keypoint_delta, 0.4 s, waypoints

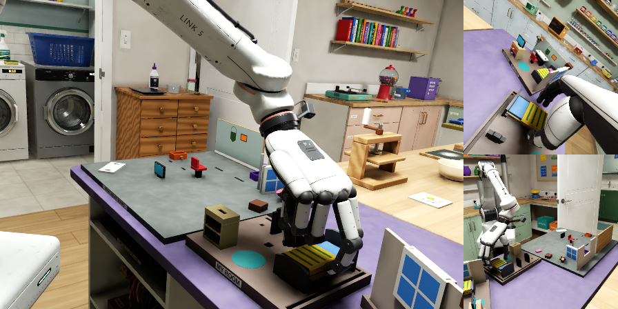R 160 305 589, 2 100 0, 63 -1 -78, 74, tips 21 19 177, 34 114 178, 9 114 178, -14 58 91, -31 56 82. Base. Camera 378, 2 26 96, 100 -10 0

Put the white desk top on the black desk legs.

R501414500497500504503500497t500500500i500501500m500499500r500499503l501500502 B500500500
